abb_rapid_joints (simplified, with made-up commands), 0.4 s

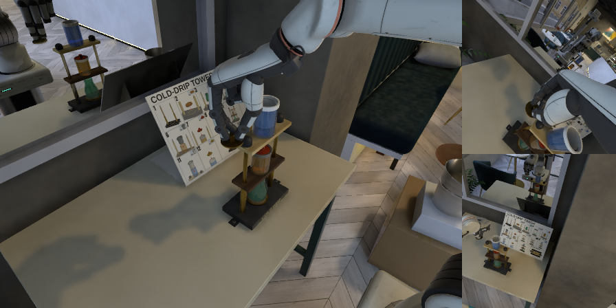R joints 10 -15 112 5 58 -49, 543 -5 331, 2 1 -100, 97 26 3, 2, tips 20 54 177, 35 80 179, 9 74 177, -14 61 79, -31 59 72. Torso joints 396. Base. Camera 221 393 689, 49 -60 -64, -76 -65 2
MoveAbsJ [10.0,-14.9,111.6,4.9,57.7,-48.8], v10, fine, tool0;
g_MoveTo 1.5;
Set_thumb [20.3,54.4,176.7];
Set_index [34.7,80.1,179.0];
Set_middle [8.6,74.2,176.5];
Set_ring [-14.1,61.4,79.1];
Set_little [-31.0,59.1,71.9];
Set_torso [395.7];
Set_base [0.0,0.0,0.0];

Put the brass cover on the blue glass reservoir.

MoveAbsJ [20.2,-10.8,98.0,3.1,73.3,-60.9], v300, fine, tool0;
g_MoveTo 0.0;
Set_thumb [24.5,61.8,174.6];
Set_index [32.6,72.0,176.7];
Set_middle [8.6,74.0,176.4];
Set_ring [-14.3,61.9,78.7];
Set_little [-30.4,59.1,71.9];
Set_base [-0.1,0.0,0.0];
